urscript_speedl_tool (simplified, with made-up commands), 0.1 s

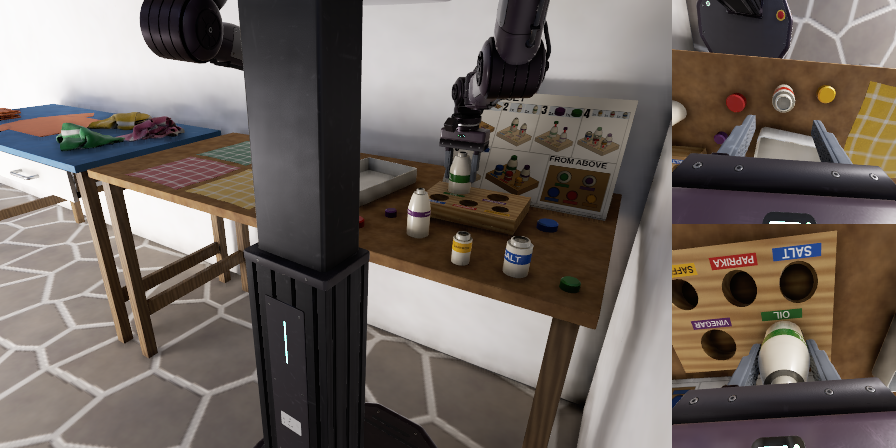R 318 349 1084, 1 100 0, -83 0 56, 54. L -55 285 997, 0 100 0, -83 0 56, 70. Base. Camera 1232, 0 41 91, 100 1 0

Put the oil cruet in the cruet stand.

right: speedl(in_tool([-0.001, 0.003, 0.020, 0.00, 0.00, 0.00]), a=5)
right: rq_move(153)
left: speedl(in_tool([0.000, 0.000, 0.000, 0.00, 0.00, 0.00]), a=5)
left: rq_move(93)
set_base([0.000, 0.000, 0.00])
